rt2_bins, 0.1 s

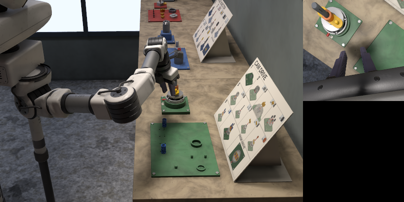R 624 345 1013, 14 29 -95, 90 -44 0, 32. Base. Camera 924 -1001 1734, -23 84 -49, 97 26 -1

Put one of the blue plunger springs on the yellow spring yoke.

0 128 114 118 128 127 120 182 128 128 128
